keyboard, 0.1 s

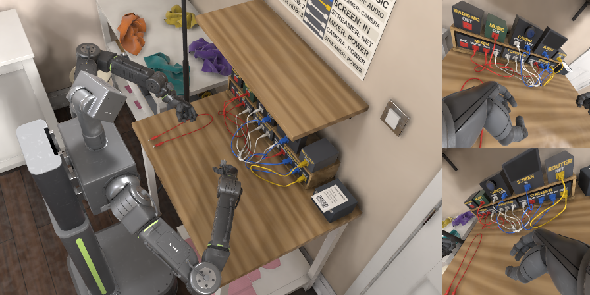R 44 1266 907, -61 47 64, 79 41 45, 18, tips 12 24 105, 20 55 105, 5 54 106, -8 34 56, -18 33 50. L -78 1268 1124, 24 47 -85, -80 -40 -45, 10, tips 15 -23 91, 15 -56 92, 6 -37 62, -8 -34 55, -18 -33 50. Base. Camera 1395, 3 78 62, 100 -4 0

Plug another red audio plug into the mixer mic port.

R> x1 L> a1 e1 index -1 0 0
